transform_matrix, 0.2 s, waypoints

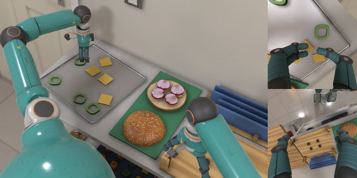R 323 -184 283, 0 0 -100, 0 100 0, 126, tips 0 -75 146, 12 74 147, -12 74 147. L 460 555 69, 1 0 -100, 65 76 1, 20, tips 0 19 130, 12 -18 131, -12 -18 131. Base. Camera -149 -472 1168, 44 50 -74, 78 -63 4
right matrix: -1.000 0.001 -0.001 0.323 0.001 1.000 0.002 -0.184 0.001 0.002 -1.000 0.283; gripper: 0.126; thumb: 0.000 -0.075 0.146; index: 0.012 0.074 0.147; middle: -0.012 0.074 0.147
left matrix: -0.757 0.653 0.008 0.460 0.653 0.757 0.005 0.555 -0.003 0.009 -1.000 0.069; gripper: 0.020; thumb: 0.000 0.019 0.130; index: 0.012 -0.018 0.131; middle: -0.012 -0.018 0.131
base: 0.000 0.000 0.000

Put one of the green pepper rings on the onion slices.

right matrix: -1.000 0.001 -0.001 0.323 0.001 1.000 0.001 -0.184 0.001 0.001 -1.000 0.283
left matrix: -0.783 0.623 0.005 0.447 0.623 0.783 0.008 0.578 0.002 0.010 -1.000 0.049
